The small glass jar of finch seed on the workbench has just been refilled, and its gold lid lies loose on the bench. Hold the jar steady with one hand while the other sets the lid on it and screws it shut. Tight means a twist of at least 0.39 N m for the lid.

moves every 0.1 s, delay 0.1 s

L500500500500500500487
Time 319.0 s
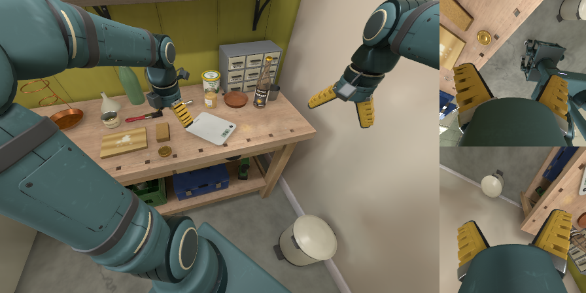C550 R576572335500600500420500561087e570522250 L464589353500600500579500439087e446513275

L501501503
L502501508501499500500
L504503517503497499500
L506505527504495498500
L509507538506493498500
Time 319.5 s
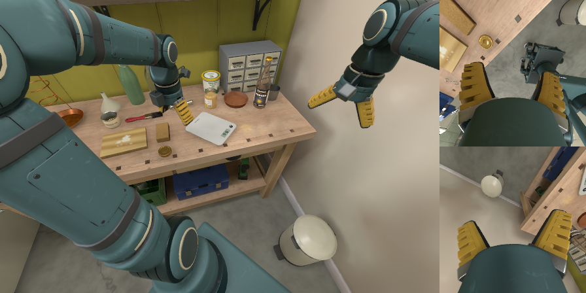C550 R576572335500600500420500561087e570522250 L465590358501600503581501441075e446513278

L512509548507492497500
L513510552508491497500
L513510555509490497500
L513509555509490497500
L513509554509491497500
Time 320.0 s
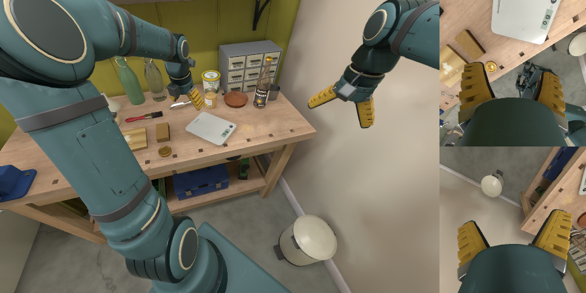C550 R576572335500600500420500561087e570522250 L472594383504599516589503455075e450517297

L514510554509491497500
L514510556510491497500
L514509555510491497500
L513509554509490497500
L513510555509490497500
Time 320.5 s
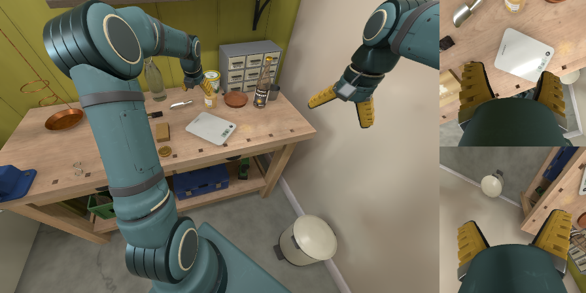C550 R576572335500600500420500561087e571522250 L479599412506595531596504471075e456525316

L513511555509491497500
L513513554510491497500
L513516553510491497500
L510521548508492497500
L508526541506494498500
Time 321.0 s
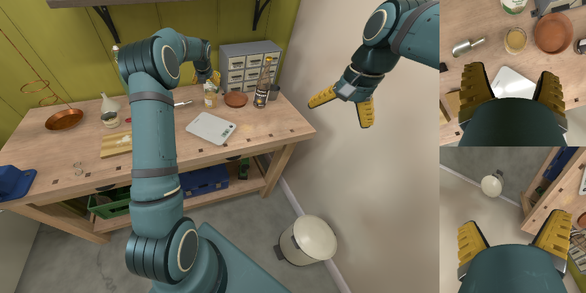C550 R576572335500600500420500561087e570522250 L486608442504588546599501489075e467545338

L504525530504496499500
L503518518
L501510509
L500505503
L500502501
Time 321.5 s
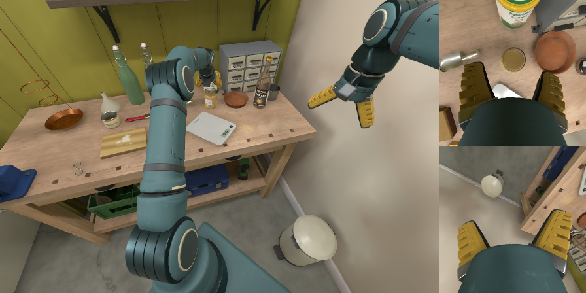C550 R576572335500600500420500561087e570522250 L487616451503587549600500493075e471555345

L500501501
hold
hold
hold
L501505502
L502511504
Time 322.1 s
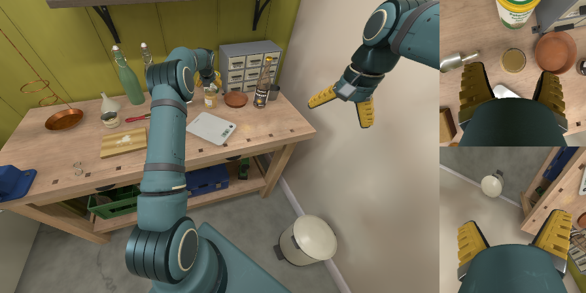C550 R576572335500600500420500561087e571522250 L487617451503587550600500493075e471556346

L503520509
L503525513
L502525513
L501518510
L500510506
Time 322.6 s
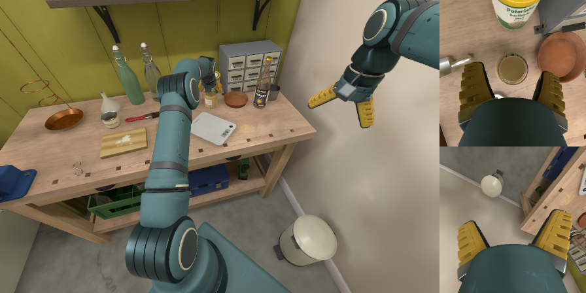C550 R576572335500600500420500561087e570522250 L488627456503587549600500493075e473565350

L500506503
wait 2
L500500500
hold
L500500500500500500460
L500500500500500500460
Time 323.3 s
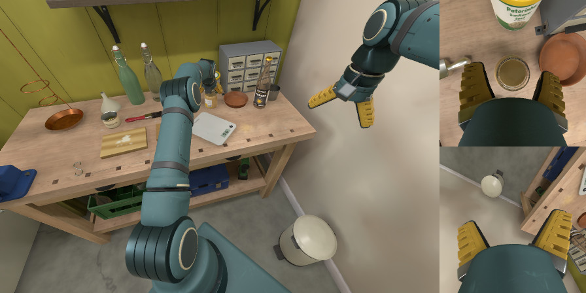C550 R576572335500600500420500561087e570522250 L488629458503587550600500493075e473569352

L500500500500500500460
hold
L500500500500500500460
L501501500500500500490
L501502500500500500490
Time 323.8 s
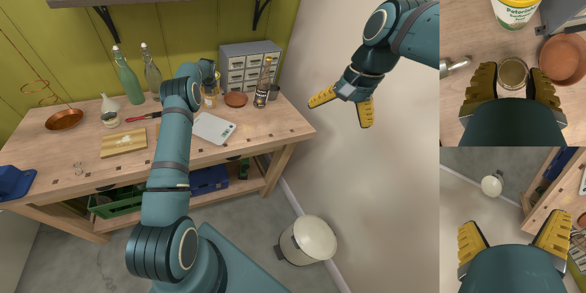C550 R576572335500600500420500561087e570522250 L488629458503587550600500493048e473569352

L500502500500500500490
L500502500500500500490
hold
hold
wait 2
L500496500
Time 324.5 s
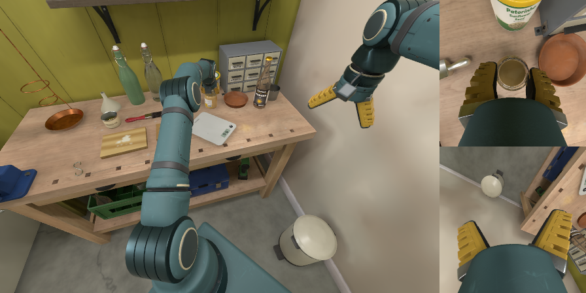C550 R576572335500600500420500561087e570522250 L488629458503586550600500493048e473569352

L501490499
L507479494500501500500
L516474486500502500500
L527478476500504500500
L536490468500506500500
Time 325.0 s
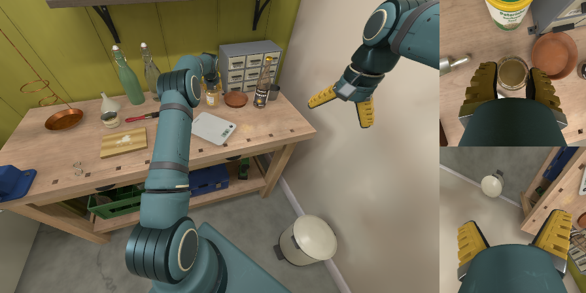C550 R576572335500600500420500561087e571522250 L493621454504587550600500491047e474563349

L539497465500508500500
L542499463500508500500
L541499464499508500500
L541499465499508500500e508482486
L543500466500508500500
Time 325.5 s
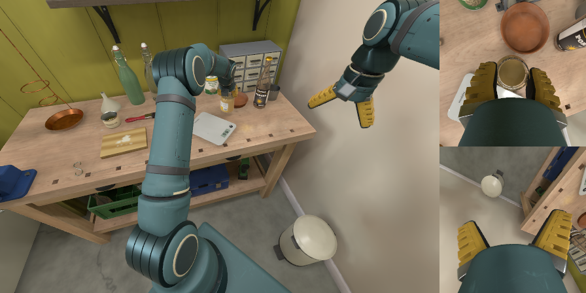C550 R576571335500600500420500561087e570522250 L515620434512587549597500476048e479545338

L543500466500508500500
L543499466499508500500
L543499467499508500500
L542502468500508500500
L540505469500507500500
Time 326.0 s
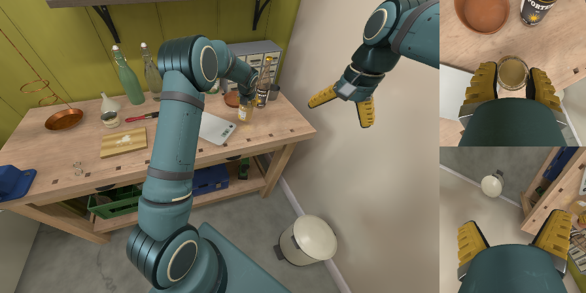C550 R576571335500600500420500561087e570522250 L538620416518587546593501462048e487538331

L532513475500505499500
L520521484500503500500
L509521492
L504514497
L500507499
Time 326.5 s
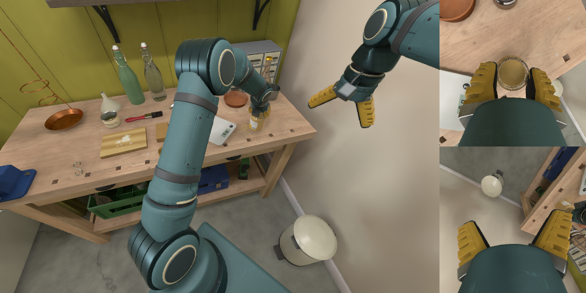C550 R576571335500600500420500561087e570522250 L548628408521587545590500457048e494539330

L500504500
hold
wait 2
L500500500
hold
hold
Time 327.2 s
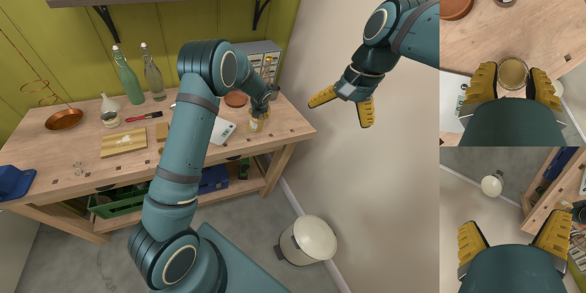C550 R576571335500600500420500561087e570522250 L548629408521587545590500457047e495539330

hold
hold
hold
hold
hold
L500500500500500500531
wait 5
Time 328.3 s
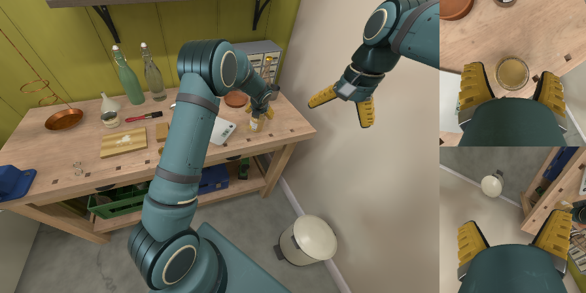C550 R576571335500600500420500561087e570522250 L548629408521587545590500457075e495539330

R500501501 L500499499
R499503503500502502500 L498495497
R498506507500505505500 L495488493
R497511512499509510500 L491475486499499500500
R496516518499513515500 L484467480498497499500
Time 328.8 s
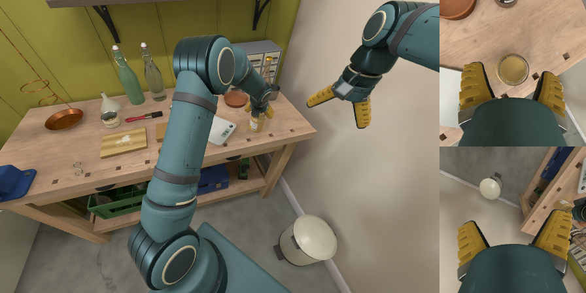C550 R576573337495600500423496564087e571522252 L546625406521587545590500457075e494537329

R494522526499518520500 L468468476496491499500
R492526530499521523500 L453478476494485499500
R491530534499524526500 L441489478492481499500
R491531534499524527500 L437499480491480498500
R492531533500524526500 L436504481490480498500
